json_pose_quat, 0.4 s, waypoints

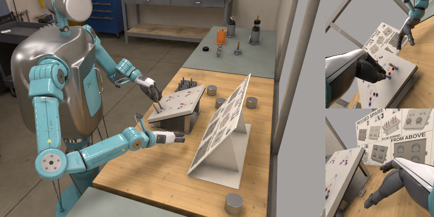R 483 -174 917, 13 84 -53, 98 -19 -6, 96, tips 15 -12 123, 21 106 124, 4 106 125. L 423 17 978, 45 -14 -88, -72 52 -45, 0, tips 14 -38 125, 21 -47 124, 4 -54 125. Base. Camera 493 -1077 1620, -3 84 -53, 100 2 -3
{"right": {"position": [0.483, -0.174, 0.917], "rotation": [0.328, -0.686, -0.544, -0.354], "gripper": 0.096, "thumb": [0.015, -0.012, 0.123], "index": [0.021, 0.106, 0.124], "middle": [0.004, 0.106, 0.125]}, "left": {"position": [0.423, 0.017, 0.978], "rotation": [0.170, -0.457, 0.855, -0.175], "gripper": 0.000, "thumb": [0.014, -0.038, 0.125], "index": [0.021, -0.047, 0.124], "middle": [0.004, -0.054, 0.125]}, "base": [0.000, 0.000, 0.000]}

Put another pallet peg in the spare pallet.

{"right": {"rotation": [0.328, -0.686, -0.544, -0.355]}, "left": {"position": [0.429, 0.015, 0.965], "thumb": [0.016, -0.043, 0.123], "index": [0.021, -0.046, 0.124], "middle": [0.004, -0.051, 0.125]}}
